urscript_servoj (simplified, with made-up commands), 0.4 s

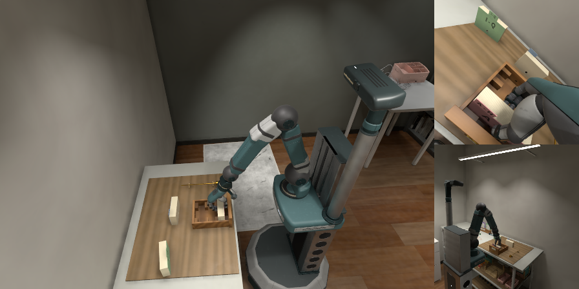R joints -1 10 138 8 2, 436 20 77, -23 2 -97, 97 -2 -23, 36, tips 14 19 124, 21 70 125, 4 71 125. Torso joints 579. Base. Camera 443 769 1129, -2 -76 -64, -100 7 -5
servoj([-0.0093, 0.1819, 2.4164, 0.1332, 0.0400])
rq_move(158)
set_thumb([0.014, 0.019, 0.124])
set_index([0.021, 0.070, 0.125])
set_middle([0.004, 0.071, 0.125])
set_torso([0.579])
set_base([0.000, 0.000, 0.0000])

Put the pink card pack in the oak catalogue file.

servoj([-0.0587, 0.0945, 2.2806, 0.3657, 0.0499])
set_thumb([0.015, 0.021, 0.124])
set_index([0.021, 0.072, 0.125])
set_middle([0.004, 0.072, 0.125])
set_base([0.000, 0.000, 0.0005])
